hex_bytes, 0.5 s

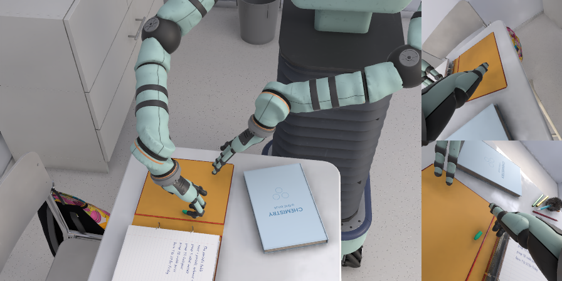R -114 983 697, -31 94 13, 87 33 -37, 0, tips 54 80 67, 20 68 88, 4 71 94. L 53 993 837, 20 98 5, 94 -21 28, 25, tips 46 -87 62, 22 -121 81, 3 -129 86. Camera 1755, -3 74 67, 100 4 0

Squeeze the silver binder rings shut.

7FA80C8078198037CCFFF8008008008008008008008008008027EF83E800805824AF9800800800800800800800800800
